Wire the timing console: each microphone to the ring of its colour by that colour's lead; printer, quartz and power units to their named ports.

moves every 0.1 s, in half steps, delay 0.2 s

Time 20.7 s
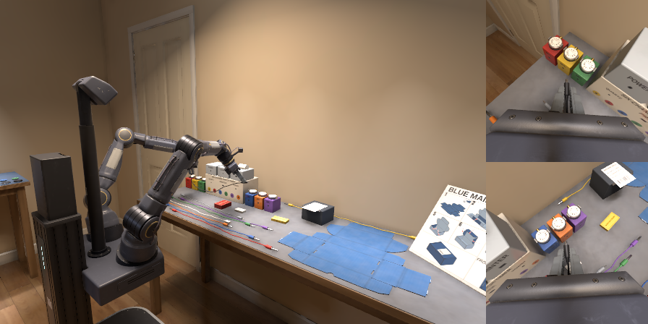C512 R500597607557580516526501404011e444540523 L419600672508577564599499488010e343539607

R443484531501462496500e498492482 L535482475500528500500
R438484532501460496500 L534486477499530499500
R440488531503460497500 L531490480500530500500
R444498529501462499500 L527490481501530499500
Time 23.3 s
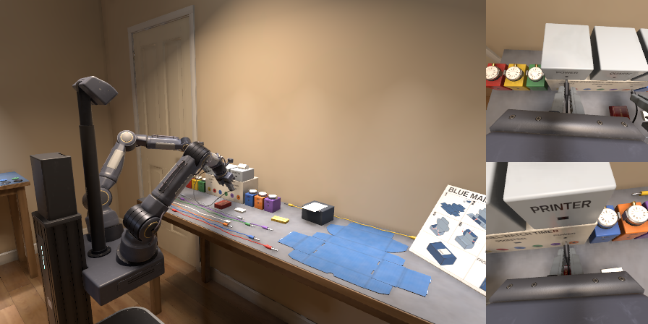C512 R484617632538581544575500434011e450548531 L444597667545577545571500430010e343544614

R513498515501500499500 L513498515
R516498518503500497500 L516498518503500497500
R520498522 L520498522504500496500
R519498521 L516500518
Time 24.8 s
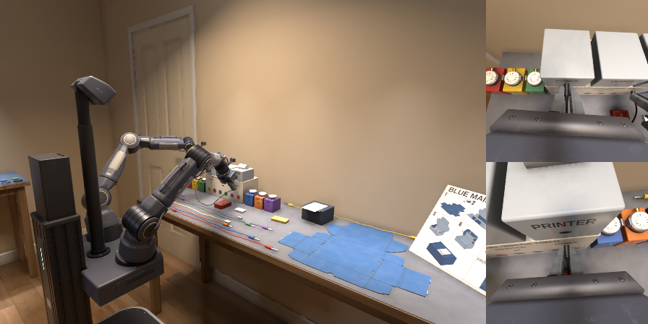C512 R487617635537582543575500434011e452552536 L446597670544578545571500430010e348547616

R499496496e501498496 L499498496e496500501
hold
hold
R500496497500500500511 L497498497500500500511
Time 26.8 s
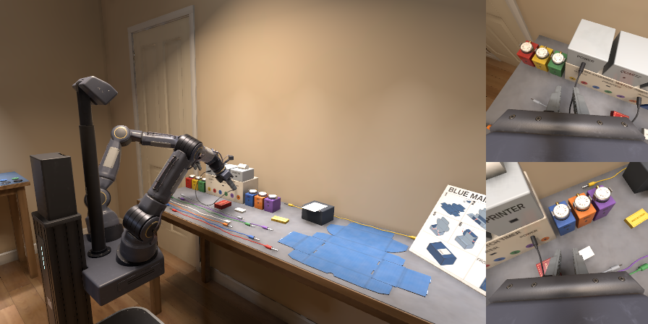C512 R489609611554580526545499411022e443539522 L431592657523575562593502464021e341536603

R544510423500536500500 L476514485504460501500
R541512423500536497500e507500484 L474514483503462500500e531508497
R541512423500538497500 L470516482503462500500
R543510421500538497500 L469518481503460500500
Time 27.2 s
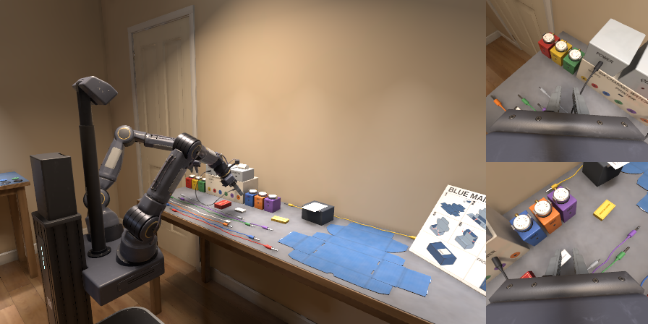C512 R499612595559580511520499402022e443538518 L426596655503573568600503492021e347536600

R543510424500536497500 L467520477501462501500
R541510426500536497500 L466522475501462501500
R541512423500538497500 L461526474503460500500
R541510423500536497503 L464528474503460500500
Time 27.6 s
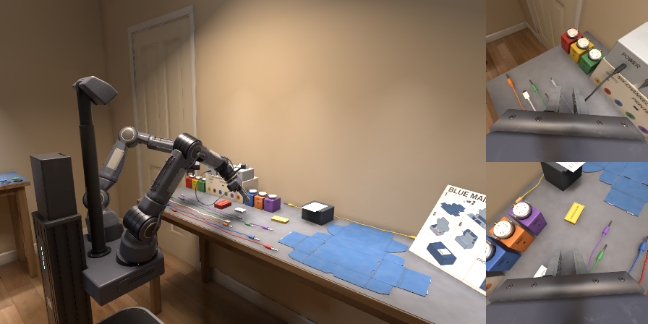C512 R508615579562578494492498400022e444538516 L419600650484572567598503520021e353537599

R538510423500536497500 L467534477503462500500
R540512422500538497505 L474544483503462500504
R537514427499536499500 L484558490503462500500
R533516437499536499500 L491566497501462501505
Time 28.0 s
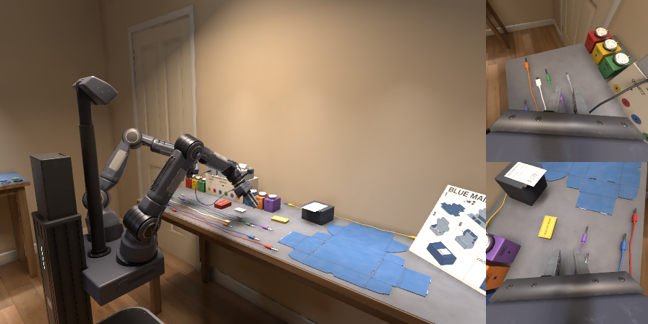C512 R517617562559577478466499406027e445538514 L412607645466571562588502547021e358539597

R525522449500536497500 L496568501501462501500
R512526464500530497500 L497556500503468500500
R504524482500522497500 L497540497503476500500
R497516494499514499500 L496522499501484499500e517522514
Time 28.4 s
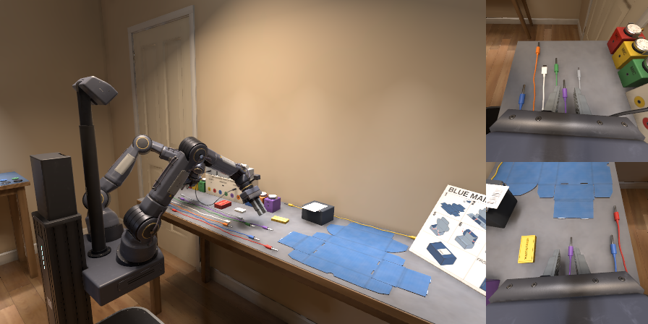C512 R524622550552577463443499418027e449541516 L411620645449570551572501570026e369547600

R497506500500506500500
L497500500
hold
hold
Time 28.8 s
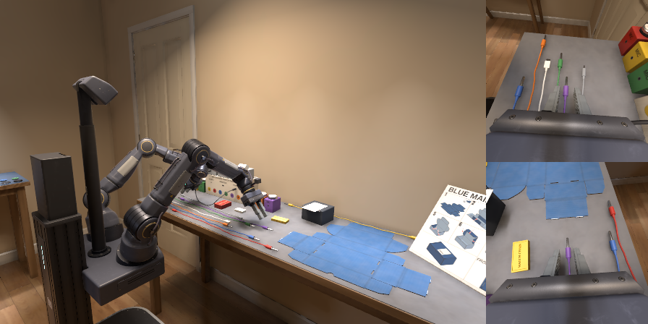C512 R524625549549576458436500424027e451543520 L411625645445569546565500576026e373552602

hold
hold
R496498501
hold
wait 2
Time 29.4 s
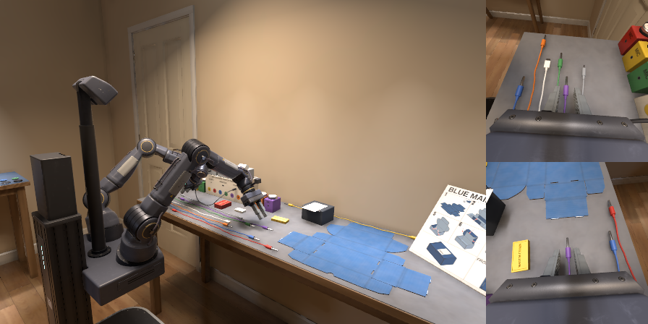C512 R524625549549576458436500423027e451543519 L411625645445569547565500576026e373551602

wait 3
R501514496 L492516503
R506532491 L487534507
R507540490 L486542509
R506536491e516516504 L489538506
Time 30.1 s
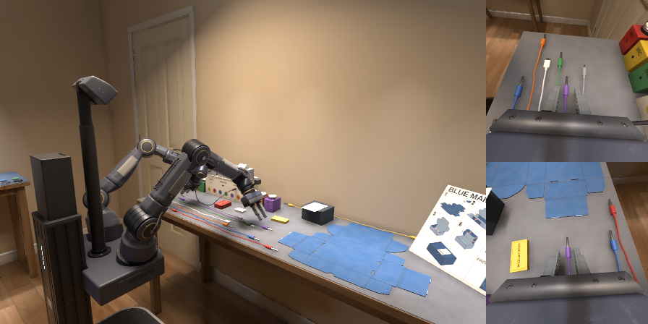C512 R524627548549576458436500423027e451544520 L410627645445569547565500576026e373552602

R504532493501502499500 L490532504
R501524496 L494524503
R500514497 L496514501
hold
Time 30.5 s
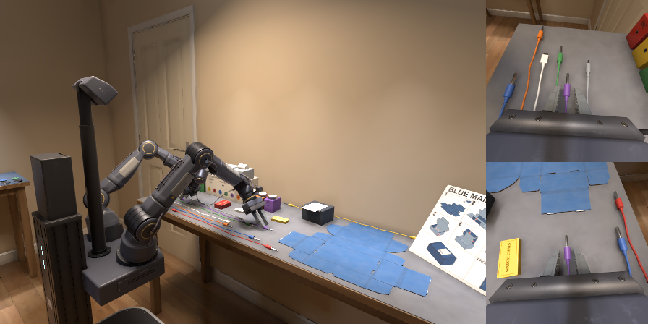C512 R526635547549576458435500424027e454547521 L409635646445569547565500576026e374554604

hold
R497496500500500500473 L497500500500500500473
hold
hold
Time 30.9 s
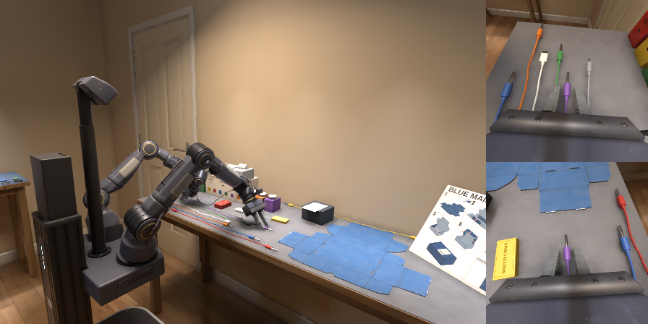C512 R526636547549576458435500424027e455547522 L408636646445569547565500576026e375555604

R497498500
hold
hold
hold
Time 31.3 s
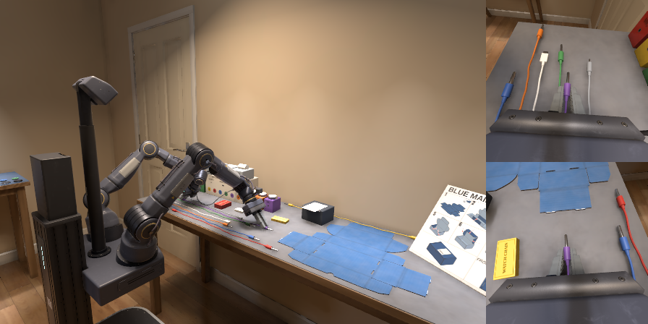C512 R526636547549576458435500424013e455547522 L408636646445569546565501576012e375555604

hold
R494486503500494500500 L503482497500508497500
R493474507500488500500 L508460494500516497500
R489460512500482500500 L508432489500522500500
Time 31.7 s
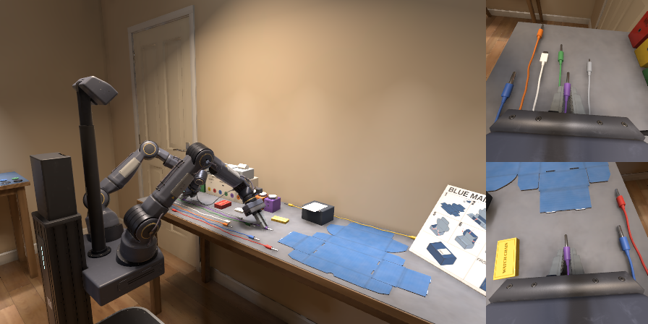C512 R526636547549576458435500424013e454547522 L408636646445569547565501576012e375555604

R489456517500476500500 L504416484500522500500
R490460521500472500500 L495400482500522500500e449450481
R495470523500470500500 L490394482500524500500e440452481
R498480526500470500500 L500402480500530500500
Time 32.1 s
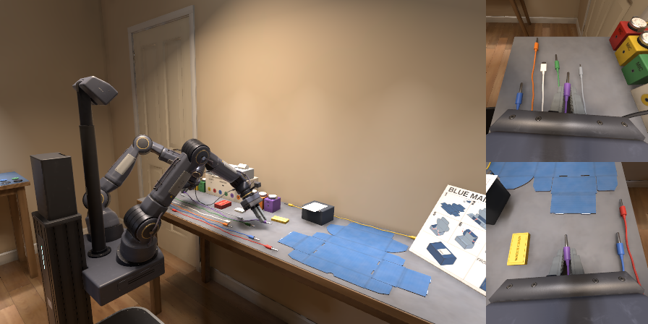C512 R524628550555576466447500415013e451543518 L410621644454570555576500565012e369547600

R498484525501470499500 L515414476501536501500
R498486525501470499500 L531438477501538501500
R499486524500470500500 L543464478500538500500
R498488526500470500500 L551482479500538500500
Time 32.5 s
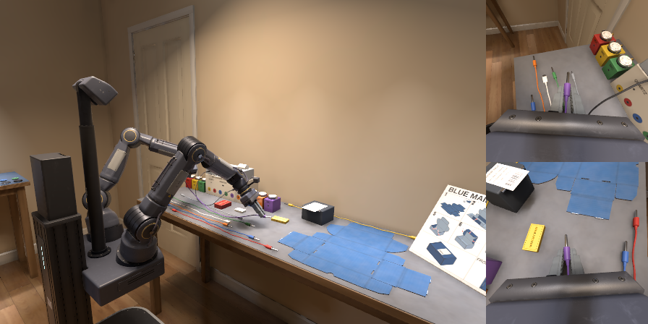C512 R524625555561576479467500406013e448540513 L412602639467569564589500545012e357538595

R498486526500470500500 L556492479500538500500
R495486526500470500500 L558496478500540500500
R495486526500470500500 L559498479500540500500
R495486526501470499500 L558498478499540499500
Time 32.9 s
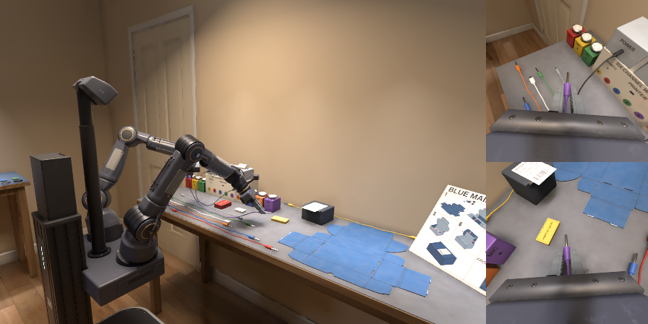C512 R524622560564576493489500401013e447538509 L423598635486569570598501519012e356536593

R496490524500470500500 L558500478500538497500
R496494527500470500500 L559500476500540497500
R495494528500470500500 L559500476500540500500
R493498527500470500500 L559498476500540500500
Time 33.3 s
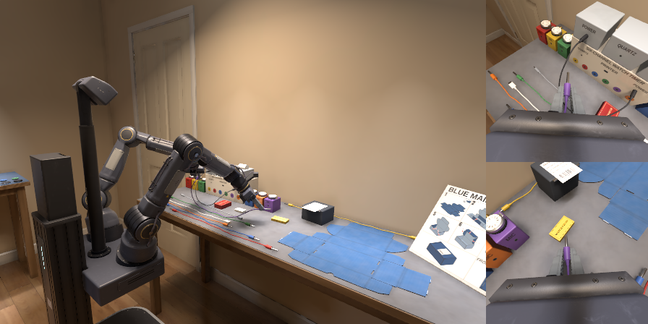C512 R523620566564576507511500401013e446537506 L436598630507570572600500490012e356536592

R493500527500468500500 L560498475500540500500e509508514
R495502528501470499500 L559500476500538500500
R493502530501470499500 L559508476499538499500
R492502528501470501500 L559522479500540497500
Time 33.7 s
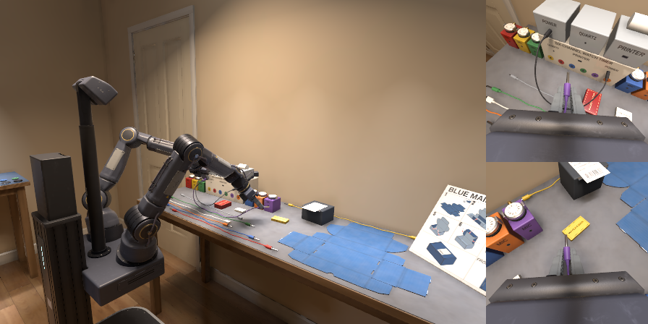C512 R522620572561576521532500405013e447537504 L449598625526570567593501462012e358537593

R492502528500468500500 L560542481501538499500
R493502527500470500500 L549572492500528500500
R495504528500470500500 L535594504500516500500
R498508528500470500500 L521592515
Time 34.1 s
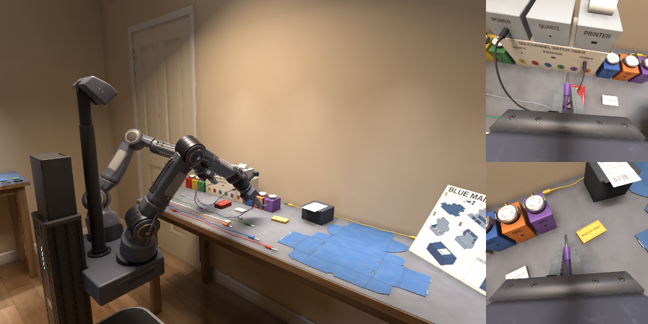C512 R521621578555576534553500415013e449539502 L462605621543569557579501439012e361540596

R501514531500470500500 L517580520499502499500
R506522531500474500500 L519560527
R512524528501480499500 L522540532e527536521
R512524522501486499500 L525524532
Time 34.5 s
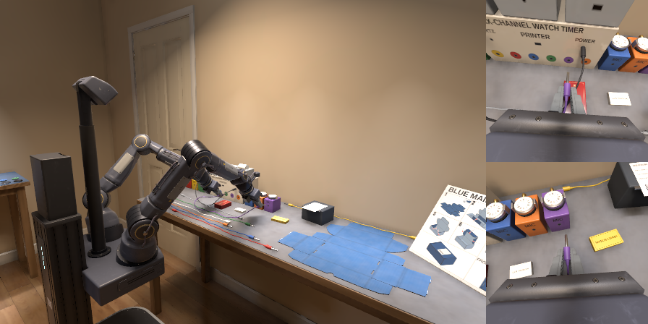C512 R522624584546577545569500428013e454543500 L467623625546570555576500435012e369547599

R509518517500490500500 L522514529
R503508508500494500500 L513504518
hold
hold
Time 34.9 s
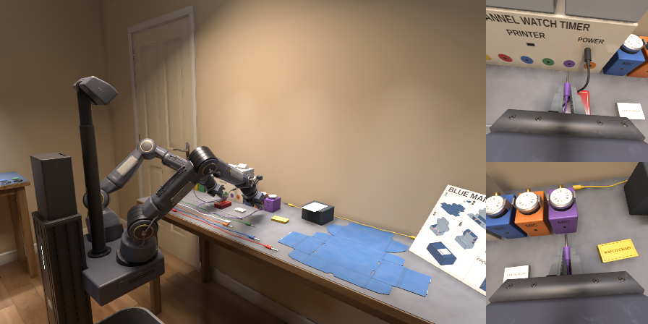C512 R524629589542576549576500435013e461549500 L473629631546570555576500435012e374553602

L497498500
hold
hold
hold
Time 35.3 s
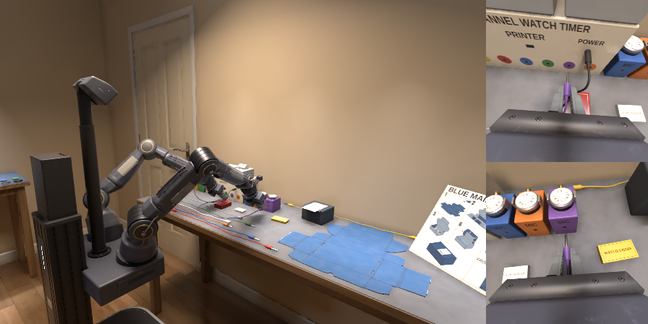C512 R524629589542576549576500435013e461549500 L473629631546570555576500435012e375554602

L497498500
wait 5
R504498510500498500500 L504498507501500499500
R510498518 L510498513
R512500520500498500500 L513498515
R509498514 L512498514
R509496514 L510496513501500499500
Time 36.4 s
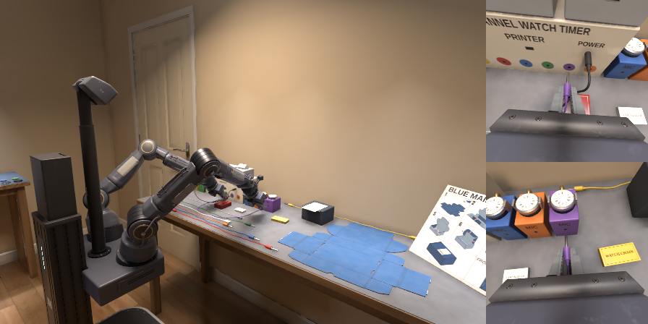C512 R526629590541576550577501436013e463551501 L474629633546569555576500435012e376555603

R510496515 L512498514
R513498518 L513498518
R516498521 L515498522501500499500
R517498522501500499500 L516498524
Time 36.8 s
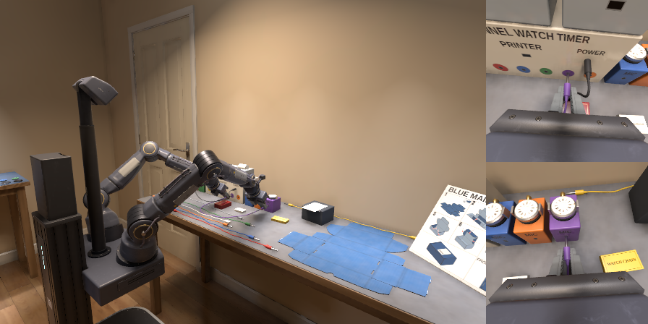C512 R528629594541576550577501436013e465553504 L477628636547569555576500435012e377557603

R519498527503500497500e516524515 L519498527503500497500
R520496528 L520498528
R525496532 L523498531
R519496527506500494500 L517498525
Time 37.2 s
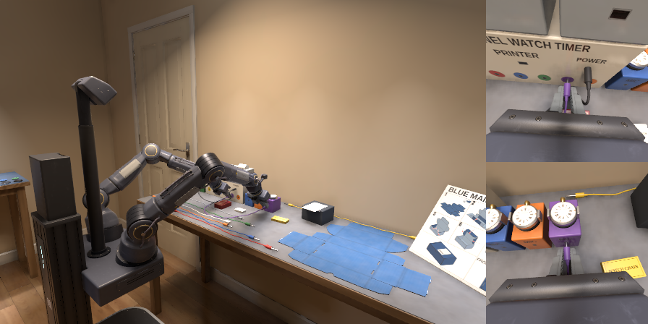C512 R530629596541577549577500436013e467556506 L480629638546569555576500435012e379560604

L510498518504500496500
hold
hold
R512496517
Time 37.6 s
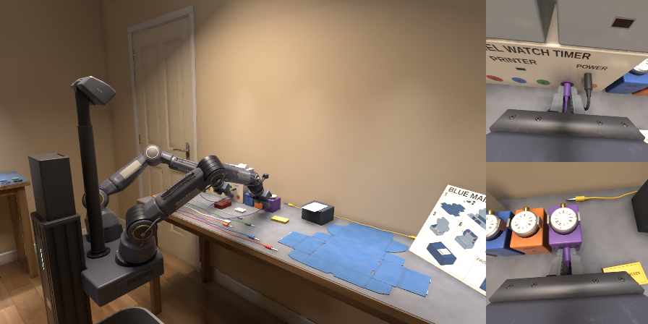C512 R532629598541577549577500436013e468559508 L481629640546569555576501435012e381562605

hold
L512498520
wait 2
R503496508503498497500 L503498508503500497500
R497496500 L497498500501500499500
R496498499 L496498499
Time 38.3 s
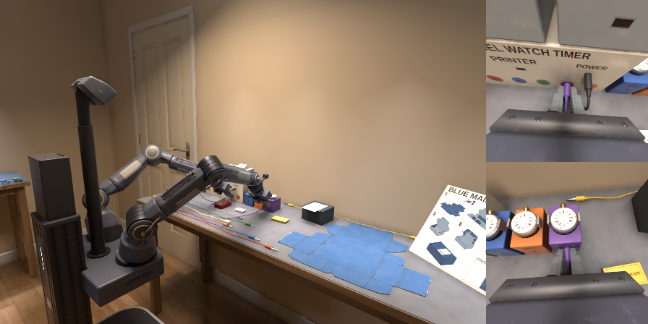C512 R532629598541577549577500436013e468559508 L481629640546569555576501435012e381562605

R496498501501500499500
hold
hold
R497498500500498500511 L496498501500500500510
